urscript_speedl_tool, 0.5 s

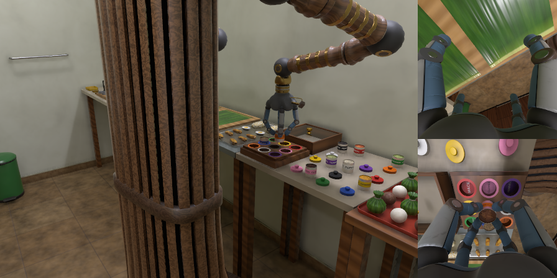R 309 464 1384, 0 100 0, -99 0 17, 37, tips 0 -28 178, 28 0 178, 0 28 178, -28 -1 178. L -155 418 1959, 0 100 0, 71 0 -70, 195, tips 0 110 179, 110 0 179, 0 -110 179, -110 0 179. Base. Camera 581, -1 34 94, 100 2 0

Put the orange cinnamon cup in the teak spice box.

speedl(in_tool([-0.023, 0.197, 0.002, 0.00, 0.00, 0.00]), a=5) # right
rq_move(226) # right
set_thumb([0.000, 0.000, 0.000]) # right
set_index([0.000, 0.000, 0.000]) # right
set_middle([0.000, 0.000, 0.000]) # right
set_ring([0.000, 0.000, 0.000]) # right
speedl(in_tool([0.000, 0.000, 0.000, 0.00, 0.00, 0.00]), a=5) # left
rq_move(0) # left
set_thumb([0.000, 0.000, 0.000]) # left
set_index([0.000, 0.000, 0.000]) # left
set_middle([0.000, 0.000, 0.000]) # left
set_ring([0.000, 0.000, 0.000]) # left
set_base([0.000, 0.000, 0.000])
